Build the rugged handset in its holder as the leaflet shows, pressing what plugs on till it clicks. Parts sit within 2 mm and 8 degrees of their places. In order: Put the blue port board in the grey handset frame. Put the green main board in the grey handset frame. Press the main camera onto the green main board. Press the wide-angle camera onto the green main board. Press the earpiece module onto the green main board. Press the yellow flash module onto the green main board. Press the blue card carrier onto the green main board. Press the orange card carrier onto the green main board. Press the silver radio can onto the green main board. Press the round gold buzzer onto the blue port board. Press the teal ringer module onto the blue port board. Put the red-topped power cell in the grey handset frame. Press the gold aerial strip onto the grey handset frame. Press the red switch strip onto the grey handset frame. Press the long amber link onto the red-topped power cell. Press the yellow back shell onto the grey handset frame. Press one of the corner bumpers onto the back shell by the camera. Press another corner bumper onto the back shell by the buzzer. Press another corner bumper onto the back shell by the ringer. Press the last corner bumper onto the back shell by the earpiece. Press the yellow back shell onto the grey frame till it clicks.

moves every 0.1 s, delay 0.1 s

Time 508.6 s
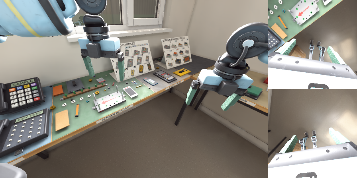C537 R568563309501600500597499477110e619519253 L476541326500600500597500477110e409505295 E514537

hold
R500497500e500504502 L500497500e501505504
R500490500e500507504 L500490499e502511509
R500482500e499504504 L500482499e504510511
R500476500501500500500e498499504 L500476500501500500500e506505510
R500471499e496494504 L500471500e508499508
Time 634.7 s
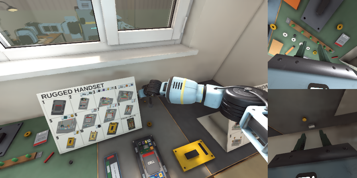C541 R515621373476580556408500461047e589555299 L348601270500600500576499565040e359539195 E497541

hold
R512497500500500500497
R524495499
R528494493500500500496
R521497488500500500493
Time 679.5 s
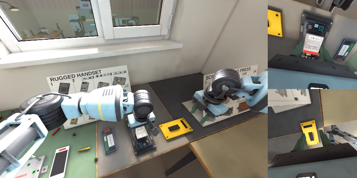C541 R579600314500600500531500405048e638538263 L510618306500600500405500468055e434559294 E497541

hold
hold
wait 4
L501502501
L501505501
L501506501
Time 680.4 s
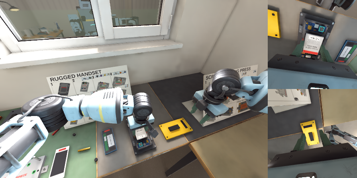C541 R579600314500600500531500405048e638538263 L510621307500600500405500468055e434561294 E497541

L501504500
L501503500
L500504499
L500504499
L500502500
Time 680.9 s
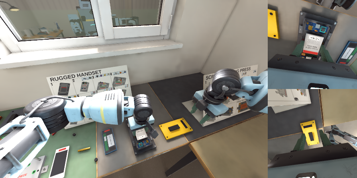C541 R579600314500600500531500405048e638538263 L510623307500600500405500468055e435563293 E497541

hold
hold
hold
L500501501501500500510
L500501501501500500505
L500500500500500500500
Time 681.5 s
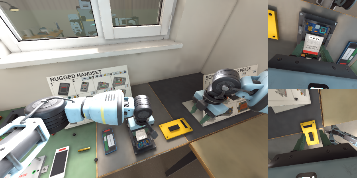C541 R579600314500600500531500405048e638538263 L510624307500600500405500468057e435563293 E497541

L500500500
L500496500
L500489500
L499481500500500500503
L497475499
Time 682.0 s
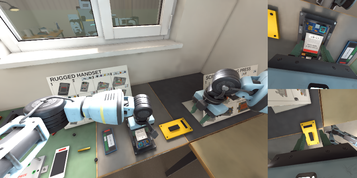C541 R579600314500600500531500405048e638538263 L510622307500600500405500469060e435562293 E497541

L485472497500500500503
L467473492500501500500e465483499
L450481488500502500503e450486493
L441491485
L438498484499501500503
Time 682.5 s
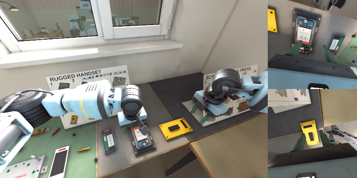C541 R579600313500600500531500405048e638538263 L497609303500600501405500470069e421554293 E497541

L438501484499502500500
L438500484500502501503
L437500484500502501500
L438502484499502500503e446492457
L439504485
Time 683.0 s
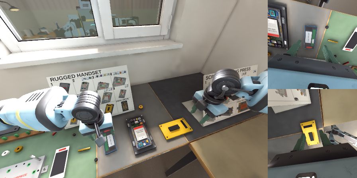C541 R579600314500600500531500405048e638538263 L464608295500600501404500473075e389554277 E497541

L449511487500501501503
L466521491
L482527495500501501500
L493524499
L499516501
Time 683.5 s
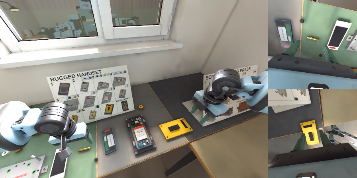C541 R579600314500600500531500405048e638538263 L441616288500600500403500475081e371554257 E497541

L501508500
hold
L500500500
hold
hold
L500508500500500500486
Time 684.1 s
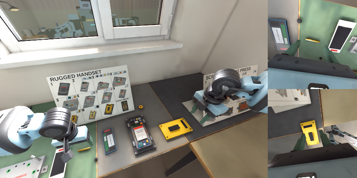C541 R579600313500600500531500405048e638538263 L441621288500600500403500475081e371556257 E497541

L500516500
L500518500
L500515500
L500509499
L500503500500500499460
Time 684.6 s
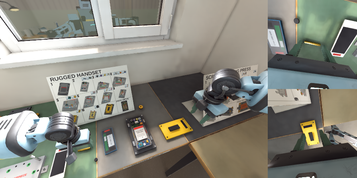C541 R579600313500600500531500405048e638538263 L441628288500600500403500475067e372559257 E497541

L500500500500500499460
L500500500500500500460
L500500500500500500490
L500500500500500500490
L500500500500500500490
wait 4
L499492500
